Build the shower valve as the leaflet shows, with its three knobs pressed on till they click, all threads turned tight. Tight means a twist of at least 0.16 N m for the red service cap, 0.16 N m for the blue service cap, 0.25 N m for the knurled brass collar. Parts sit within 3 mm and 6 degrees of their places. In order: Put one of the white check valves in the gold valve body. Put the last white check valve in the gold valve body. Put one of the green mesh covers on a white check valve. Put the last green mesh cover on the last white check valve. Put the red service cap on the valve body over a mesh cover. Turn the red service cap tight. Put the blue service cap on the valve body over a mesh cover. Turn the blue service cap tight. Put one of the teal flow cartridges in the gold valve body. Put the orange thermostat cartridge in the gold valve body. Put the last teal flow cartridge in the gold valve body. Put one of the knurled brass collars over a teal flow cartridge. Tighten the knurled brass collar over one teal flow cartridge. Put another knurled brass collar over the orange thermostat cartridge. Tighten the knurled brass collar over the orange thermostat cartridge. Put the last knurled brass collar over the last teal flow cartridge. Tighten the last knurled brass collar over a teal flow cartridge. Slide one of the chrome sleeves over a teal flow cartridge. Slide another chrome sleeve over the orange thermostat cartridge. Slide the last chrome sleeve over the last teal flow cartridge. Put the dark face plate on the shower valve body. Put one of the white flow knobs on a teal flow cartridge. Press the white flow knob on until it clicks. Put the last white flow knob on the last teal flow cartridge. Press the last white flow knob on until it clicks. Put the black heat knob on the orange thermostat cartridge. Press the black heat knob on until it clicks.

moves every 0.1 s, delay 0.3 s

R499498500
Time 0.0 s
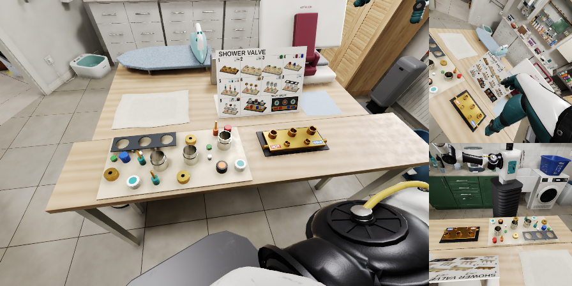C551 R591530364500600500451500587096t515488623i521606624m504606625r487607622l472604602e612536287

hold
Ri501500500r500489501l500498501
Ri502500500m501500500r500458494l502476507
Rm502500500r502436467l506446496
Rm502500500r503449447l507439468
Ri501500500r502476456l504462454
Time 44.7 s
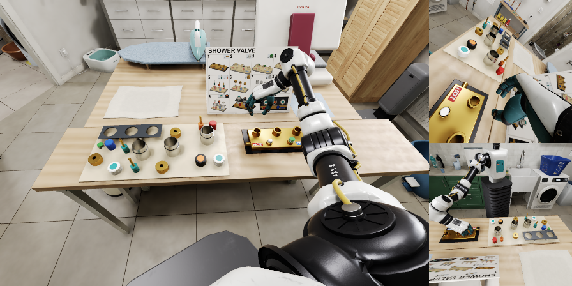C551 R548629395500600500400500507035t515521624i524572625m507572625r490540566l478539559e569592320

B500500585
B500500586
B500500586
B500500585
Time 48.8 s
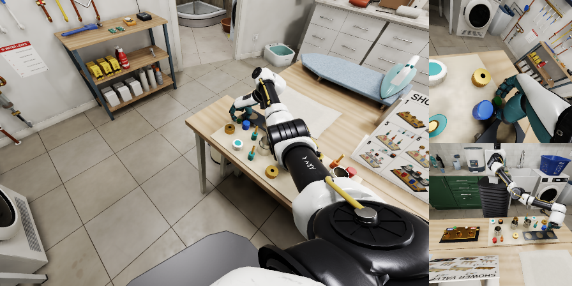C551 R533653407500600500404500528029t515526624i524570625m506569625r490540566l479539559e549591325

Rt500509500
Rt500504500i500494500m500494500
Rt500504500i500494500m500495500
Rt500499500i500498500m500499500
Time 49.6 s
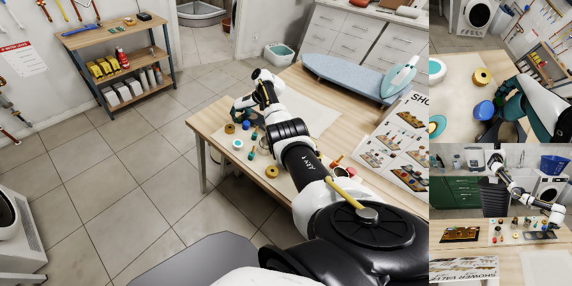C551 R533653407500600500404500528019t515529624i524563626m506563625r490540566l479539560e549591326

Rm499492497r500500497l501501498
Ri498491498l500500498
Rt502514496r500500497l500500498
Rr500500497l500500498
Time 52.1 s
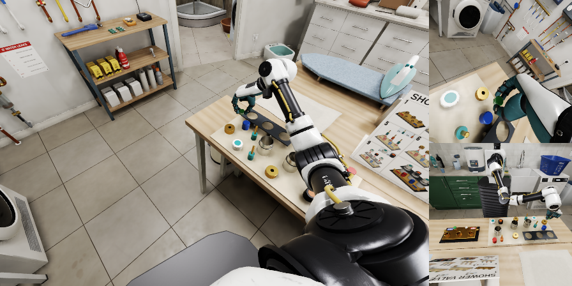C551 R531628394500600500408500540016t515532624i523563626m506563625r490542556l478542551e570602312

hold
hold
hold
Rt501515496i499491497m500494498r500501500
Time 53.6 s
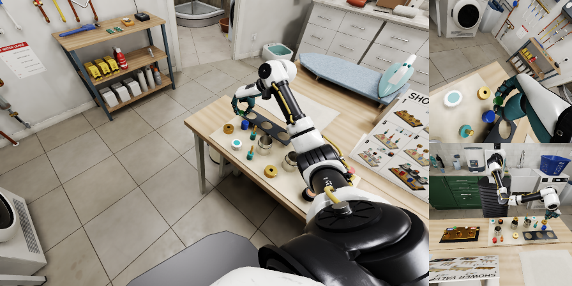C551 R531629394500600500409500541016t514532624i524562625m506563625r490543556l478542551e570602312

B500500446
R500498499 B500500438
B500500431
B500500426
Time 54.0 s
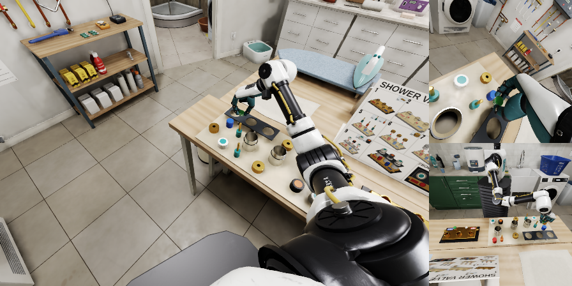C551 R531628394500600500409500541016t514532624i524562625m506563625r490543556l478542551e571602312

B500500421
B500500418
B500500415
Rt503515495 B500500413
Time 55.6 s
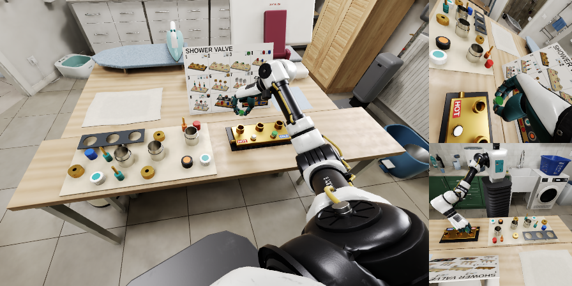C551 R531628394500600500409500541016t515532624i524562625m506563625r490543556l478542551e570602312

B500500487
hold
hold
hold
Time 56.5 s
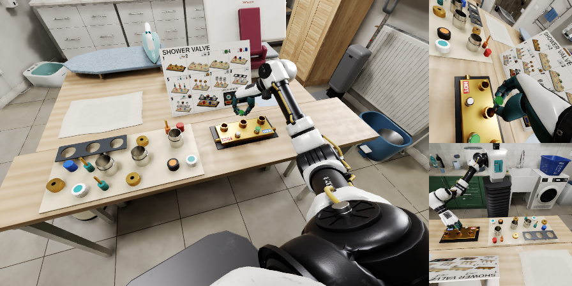C551 R531629394500600500409500541016t515532624i524562625m506563625r490543556l478542551e571602311

R495521471500509500500
R496517480500506500500
R497509490
hold
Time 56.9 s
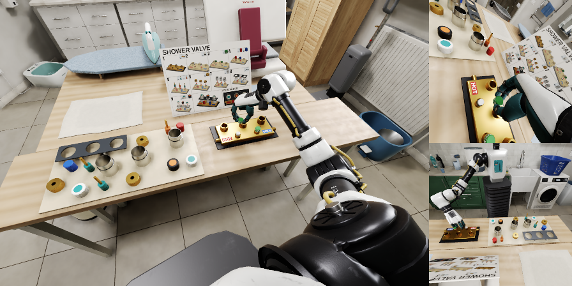C551 R530636384500600500413501550016t515532624i524562625m506563625r490543556l478542551e580606301

R499499499
hold
hold
R499502498
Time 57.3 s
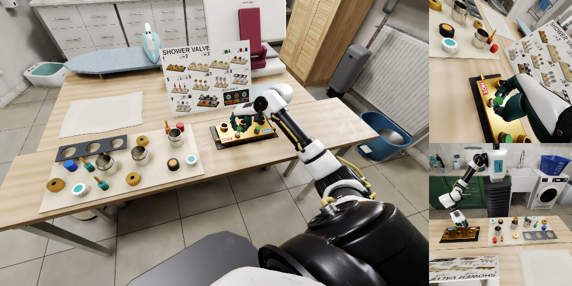C551 R529639381500600500415500553016t515532624i524562625m506563625r490543556l478542551e582607298

R498506498
R498509498
R498508499
R499507499
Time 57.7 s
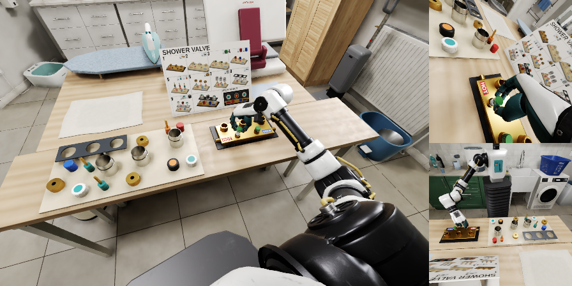C551 R529641381500600500415500553016t515532624i524562625m506563625r490543556l478542551e581608298

R499506499
R500504499
hold
R500498499501500500500
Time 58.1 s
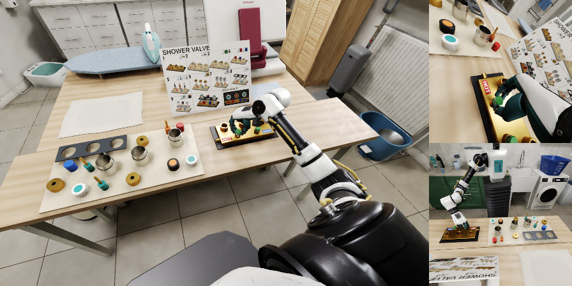C551 R529644381500600500415500553016t515532624i524562625m506563625r490543556l478542551e580609297

hold
hold
hold
Rt501508498i499495499m500497499
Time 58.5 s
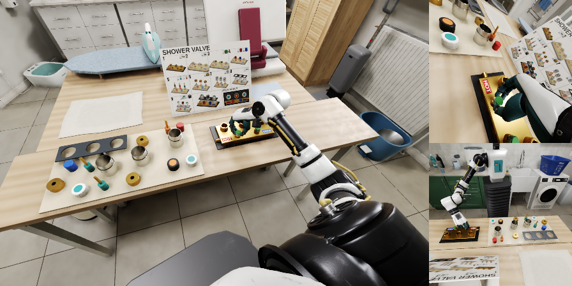C551 R529645381500600500415500553016t515532624i524562625m506563625r490543556l478542551e580609297

Rt499500500i500499500m500499500
Rt500498500i500502500m500502500
R500497499t500496500i500504500m500504500
R500491499t501493500i500508500m500508500r500499502l500499501
R498482499t500498500i500502500m500502500r500500503
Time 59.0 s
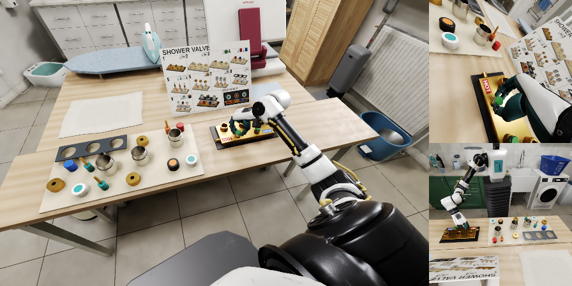C551 R529645381500600500415500553019t514530624i524563626m506564625r490543556l478542551e580609297

R491470501t500490500i500510500m500509500r500500504l501498505
R482462502500499500500i500507500r500499503l501499504
R467465506500498500500r500499503
R454474508r500497504l500500502
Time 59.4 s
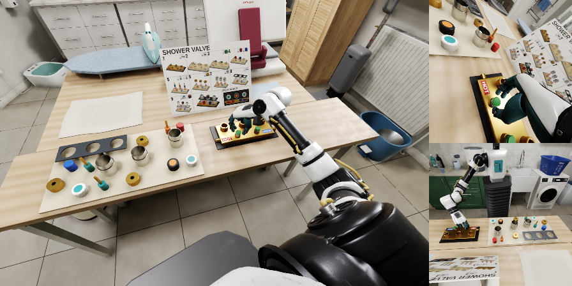C551 R528639381500600500415500553030t515525624i524570626m506570625r490543559l478540552e581608298

R445486510500498500500r500499505
R442493511500497500500r500499503l500500502
R442497510500497500500r500500502
R442498510500497500500l500500502
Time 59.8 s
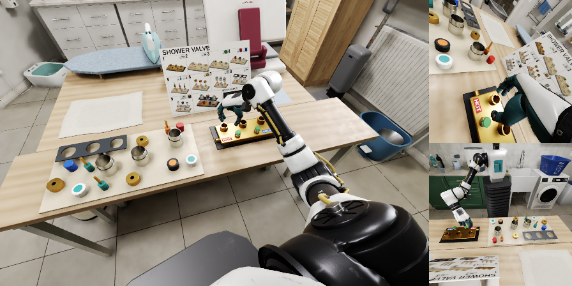C551 R513629384500600500414500551044t515518624i524576626m506576625r490540564l478540556e561612306

R443498510
R443498510501498500500
R442502510501497500500l501500501
R445508510
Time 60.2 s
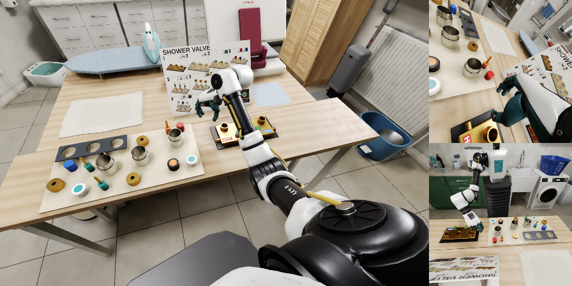C551 R491629388500600499412500548044t515517624i524576626m506576625r490540566l478540558e534613310

R454520508500498500500
R467528506
R483529503501499500500
R494523500
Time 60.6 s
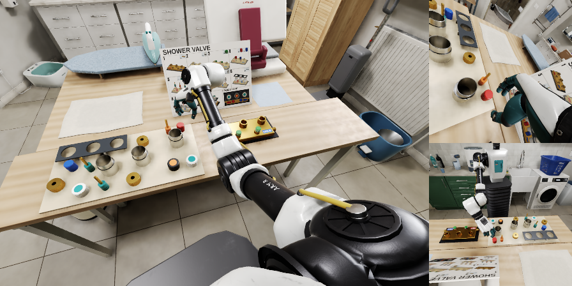C551 R470632393500600499411500545044t515517624i524576626m506576625r490540566l479540559e515606312

R499511499
R500504498
hold
hold
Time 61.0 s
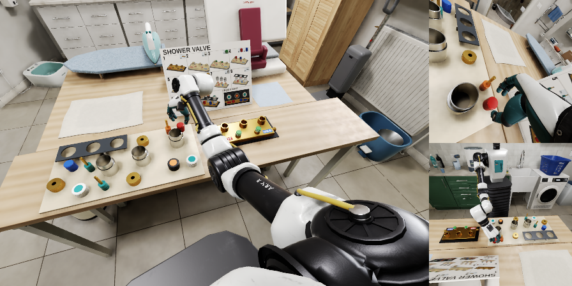C551 R466642393500600500410500544044t515517624i524576626m506576625r490540566l479540559e512606311

hold
R500505498
R499512497
R499516497
R499513498
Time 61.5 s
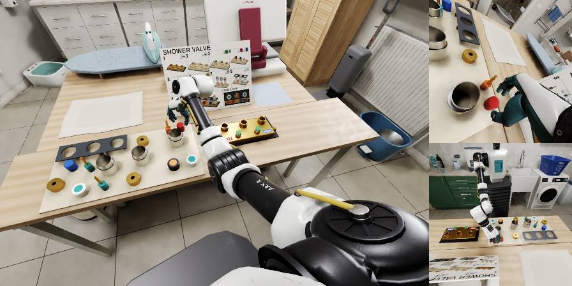C551 R466643394500600500410500544044t515517624i524576626m506576625r490540566l479540559e513606310

R500507498
hold
hold
Rt500506500i500493500m500494500
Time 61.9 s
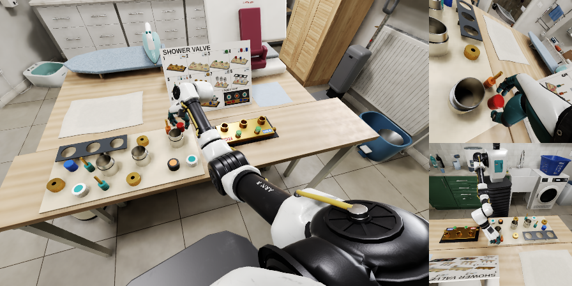C551 R466649393500600500410500544044t515517624i524576626m506576625r490540566l479540559e513607309

Rt500512500i500488500m500488500
Ri500493500
Rt500504500i499494499m500494500
Rt501503499i499495499m500498499
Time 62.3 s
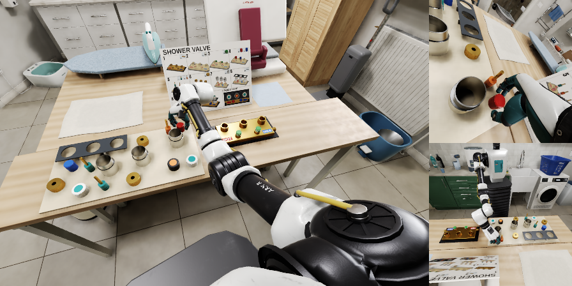C551 R466649393500600500410500544033t515522624i524570626m506571626r490540566l479540559e513607309

Rt501513496i499491497m500494497r500501498l500500498
Rt502523492i498488496m500490495r500500497
Rt502526492i498487496m500489496l501500497
Ri498487496m500489496r500500497
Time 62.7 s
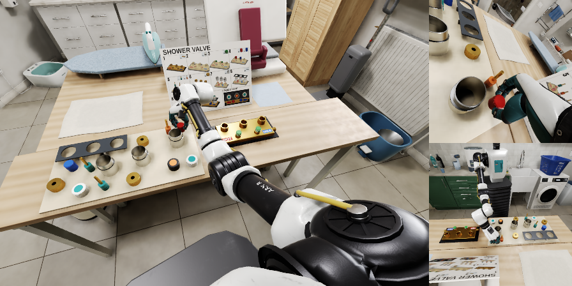C551 R466649393500600500410500544026t515525624i524566626m506566625r490540566l479540559e513607309

Rr500500497l501501498
Rl500500498
Rt503524492r500500497l500500498
hold
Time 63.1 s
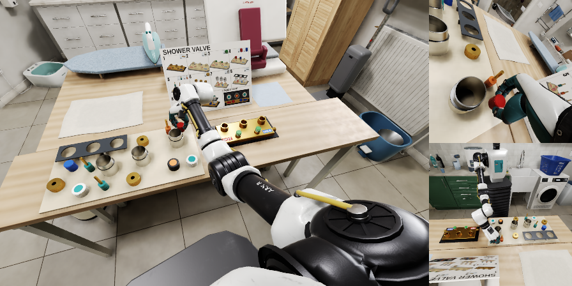C551 R466649393500600500410500544025t515526624i524565625m506566625r490540561l479540555e513607309

Rr500501497l500501498
R500494499
R500486499
R500473499r500501498l500501498
R502459498500499500500
R511450496500497500500
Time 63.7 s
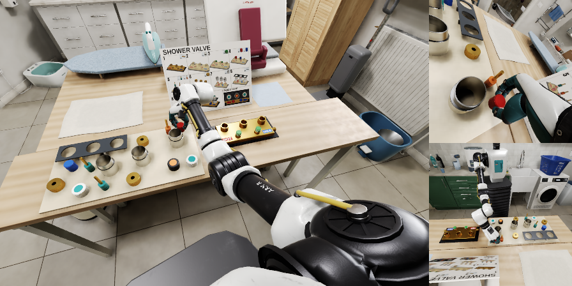C551 R466648393500600500410500544024t515527624i524566625m506566625r490541558l479541553e513607309

R524450494500493500500r499502499
R539460491500490500500
R550474490499487500500
R557488488499485500500
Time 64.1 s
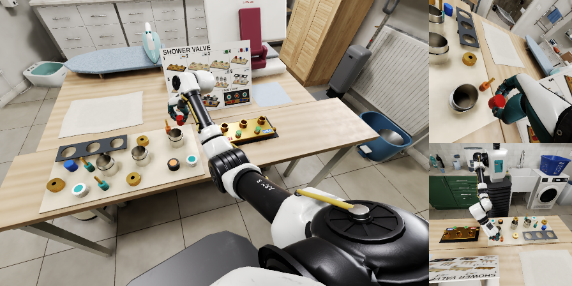C551 R468633392500600500409500542024t515527624i524566625m506566625r490542556l478542551e515606312

R560495487499483500500
R561498486500483500500
R561498487500483500500
R560500487499484500500
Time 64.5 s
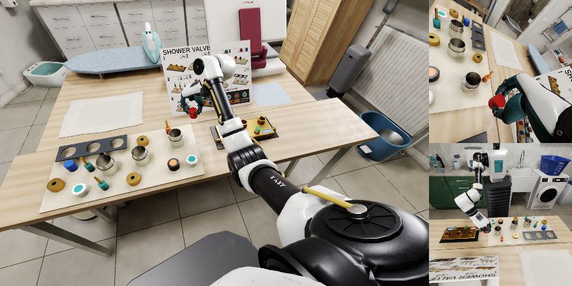C551 R487624389500600500403500526024t515527624i524566625m506566625r490543556l478542551e533607315

R560501487499484500500
R557507487499485500500
R551514489500486500500
R537521491500490500500
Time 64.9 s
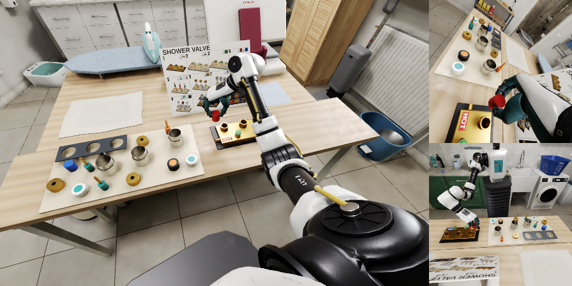C551 R510624384500600500400500504024t515527624i524566625m506566625r490543556l478542551e557604315

R520521495500494500500
R506516497
hold
R499501499
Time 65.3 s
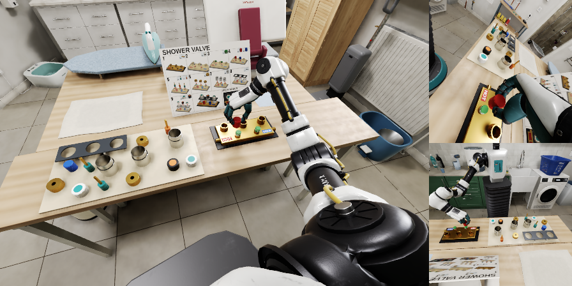C551 R528631381500600500401500487024t515527624i524566625m506566625r490543556l478542551e569602312

hold
hold
R500502498
R500506498
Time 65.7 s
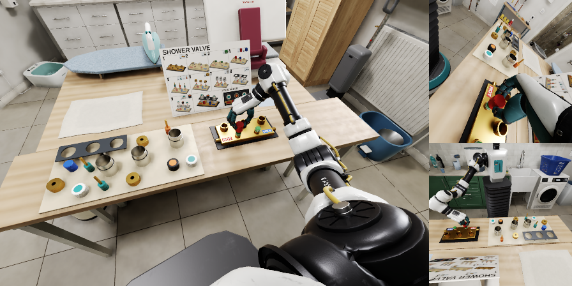C551 R529634381500600500401500486024t515527624i524566625m506566625r490543556l478542551e569603312

R500509498
R499509499
R499511499
R499512498
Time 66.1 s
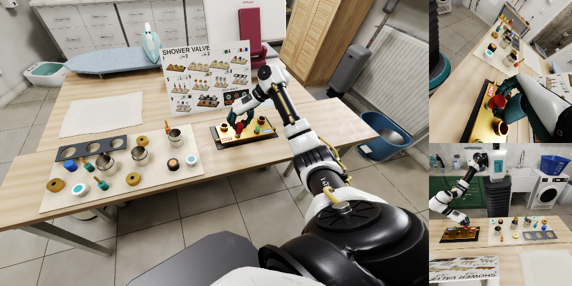C551 R529636381500600500401500486024t515527624i524566625m506566625r490543556l478542551e568603311

R500511498
R500508498
hold
hold
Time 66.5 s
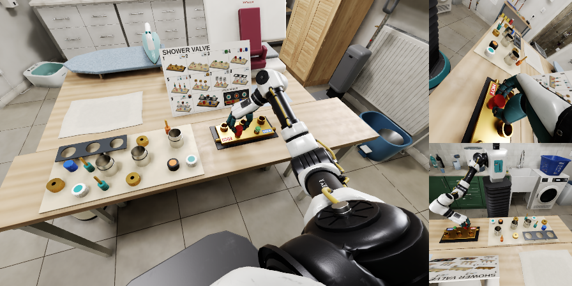C551 R528641381500600500401500486024t515527624i524566625m506566625r490543556l478542551e567605310

hold
R500498499500520499500t504528490i498485496m499486495
R500499499500541499500t504533487i497483495m499484493
R500499498500553500500i497482494
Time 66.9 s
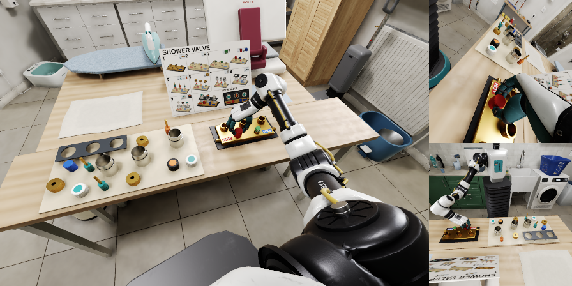C551 R529643381500600500401500486024t515527624i524566625m506566625r490543556l478542551e567605310

R500499499501554501500
R500499499501553500500t504531487i497483494
R499499499501553500500t504529489i497484495m500486494
R499499500500555500500t504527490i497485495m500487494
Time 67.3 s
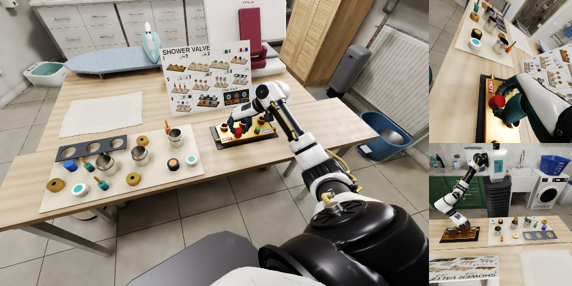C551 R529643381500600500407501536024t514527624i524565626m505566625r490543556l478542551e579608299

R500499500500556500500t504526491m500487495
R500499500500558500500t503524492i498486496m500488496
R500499500500559499500m500489496
R500499500500558499500t502523492i498487496
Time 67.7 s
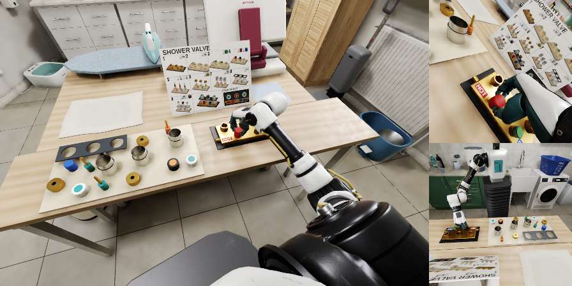C551 R528643381500600500453500588024t515527624i524566626m505566625r490543556l478542551e572618291

R500499500500558499500t502522493i497488496m500490496
R500499500500558499500t501521493m500491496
R500499500499559499500t502523492m500490496
R501498499499558499500t502527491i498486496m500489496
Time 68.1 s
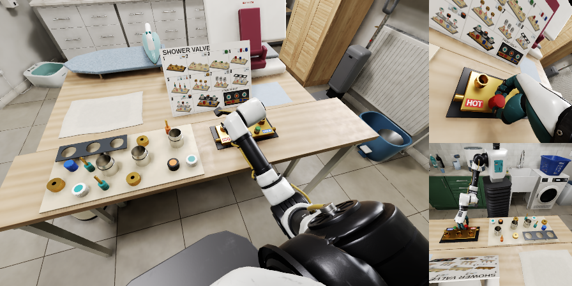C551 R529643381499600500528500596024t515527624i525565626m505566625r490543556l478542551e547627289

R501498499500559499500t504532488i498484495m500487495
R501498498500547499500t502517496i499492498m500493498
R500498498500527499500t501500500i499500500m500501500
R500498498500497500500t500497500i499503500m500502500
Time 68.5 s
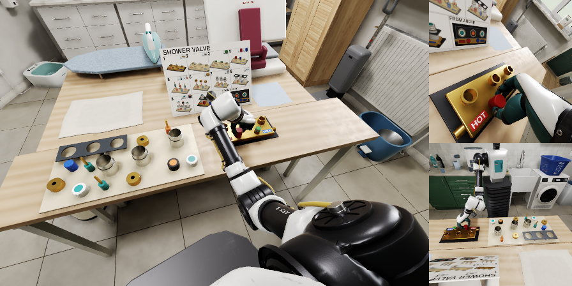C551 R529643381499600500587501549024t515526624i524565625m505565625r490543556l478542551e528621298

R500499498500470500500t500496500i499505500m500504500
R500499498500452500500t500494500i500508500m500507500r500499502l500499501
R500498499500444500500r501497503l501497503
R500497499500443500500t500498500i500504500m501504500r500499505l501498505
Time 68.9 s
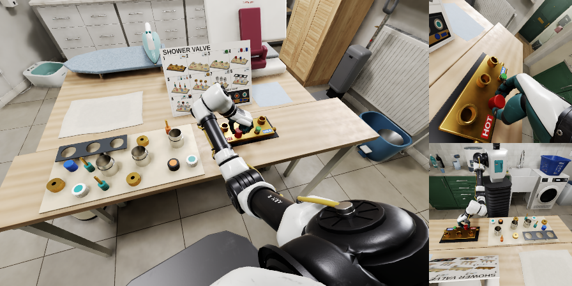C551 R529643381500600500597500526029t515524624i524567626m505567625r490543556l478542551e527620299

R500498499501443500500r500499503
R499498499501443500500r500501505l500500502
R499498499500443501500r500499505l500501503
R499497499500443501500r500499505
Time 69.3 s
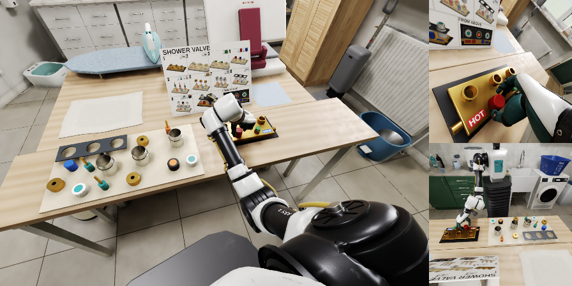C551 R529643381500600499555500583040t514519624i524574626m506574625r490541560l479539554e542627290

R500498499500443501500l500500503
R499498499500445501500
R499498499500446501500
R499498499500447501500
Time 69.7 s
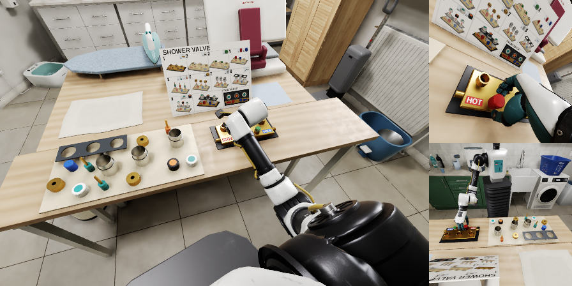C551 R529643381501600500482500598040t515519624i524574626m506574625r490540566l478540558e568621289

R500498500500448501500
R500497500499448501500t500505500i500494500m500495500l501500501
R500497500499447501500
R499497500500451501500i500494500m500495500
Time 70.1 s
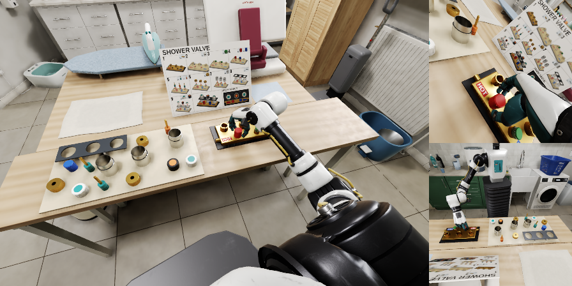C551 R528643381501600500422501562040t515519624i524574626m506574625r490540566l478539559e580610297

R498497499500467501500t500504500i500499500m500498500
R499498498500490500500m500501500
R501498498500519499500t501500500i500498500m500499500
R501498498500540499500t501513497i499491498m500493498r500500498l500500498
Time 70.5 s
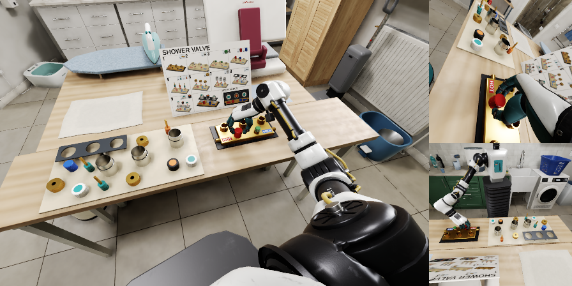C551 R529643381500600500400500501030t515524624i524569626m506569625r490540566l479539560e570606308

R500498498500551500500t503525492i498485496m499487495r500500497
R500498499501552500500t504532488i497481494m499483493l500500497
R500498500501553500500m499483493r500500497
R499498500501553500500t504531488i497480494m500482493r500500497l501501498
